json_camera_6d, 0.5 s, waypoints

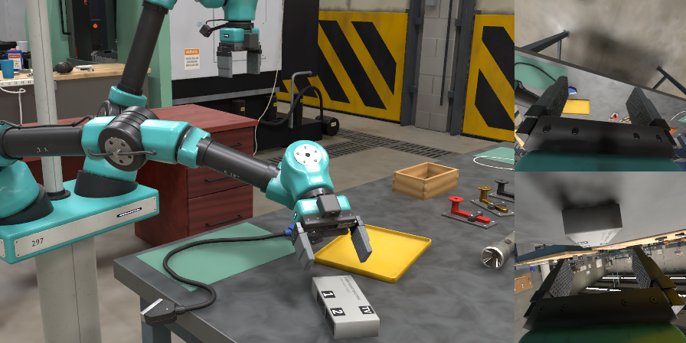R 133 141 977, 24 79 -57, 95 -8 30, 94. L -44 -252 1446, -1 96 28, 64 -21 74, 94. Camera 487, 1 -96 -28
{"right": {"position": [0.133, 0.141, 0.977], "rotation": [-0.188, 0.612, 0.768, 0.952, -0.078, 0.296], "gripper": 0.094}, "left": {"position": [-0.044, -0.252, 1.446], "rotation": [-0.765, -0.185, 0.617, 0.645, -0.206, 0.736], "gripper": 0.094}}

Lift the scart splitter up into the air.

{"right": {"position": [0.133, 0.195, 0.992], "rotation": [-0.191, 0.615, 0.765, 0.947, -0.090, 0.309], "gripper": 0.094}, "left": {"position": [-0.044, -0.252, 1.446], "rotation": [-0.765, -0.185, 0.617, 0.645, -0.206, 0.736], "gripper": 0.094}}
